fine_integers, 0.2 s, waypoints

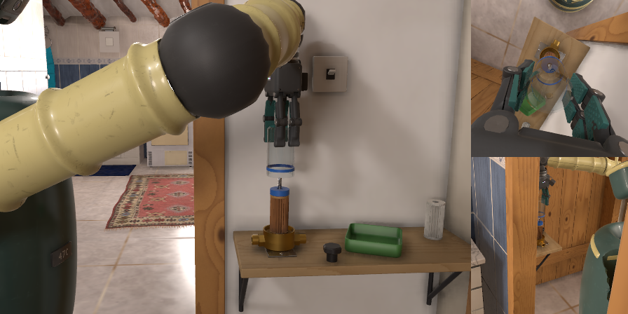R 565 241 1064, 0 -1 -100, -43 90 -1, 56. Camera 665 -703 1194, -20 96 -18, 98 20 0
56468,24064,106421,6882,-30623,106,5584

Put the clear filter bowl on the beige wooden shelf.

58209,24619,108508,6864,-30637,130,4605
